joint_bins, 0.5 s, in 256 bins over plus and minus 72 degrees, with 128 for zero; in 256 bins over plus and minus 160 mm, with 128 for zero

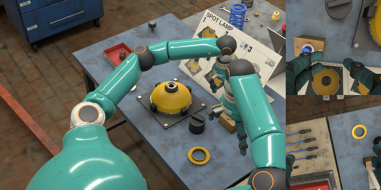R joints 152 49 -87 89 128 -97 -17, 439 -21 320, 0 0 -100, 0 100 0, 126, tips 0 -75 146, 12 74 147, -12 74 147. L joints 109 61 -63 69 -89 100 136, 624 269 139, 0 -1 -100, -24 97 -1, 33, tips 0 25 145, 12 -25 146, -12 -25 147. Torso joints 386. Base. Camera -66 -562 1193, 28 65 -71, 90 -43 -3

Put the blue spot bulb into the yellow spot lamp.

128 128 128 128 128 128 128 255 128 128 128 128 128 128 128 128 128 131 110 125 114 124 125 131 66 128 128 128 128 128 128 128 128 128 128 128 128 128
